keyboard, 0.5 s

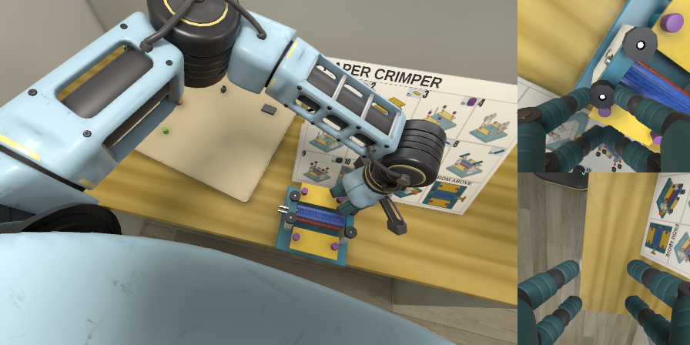R 411 293 80, 0 100 0, 9 0 100, 40, tips 19 -28 131, 19 28 131, -19 28 131, -19 -28 132. L 191 501 187, -3 100 8, -95 0 -31, 15, tips 19 14 131, 19 -17 131, -19 -5 127, -19 4 127. Base. Head 19 63. Camera 598, 0 89 45, 100 0 0

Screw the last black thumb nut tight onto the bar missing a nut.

R> x1 L> z13 thumb 1 42 22 index -1 -55 38 middle 0 -45 32 ring 0 45 33
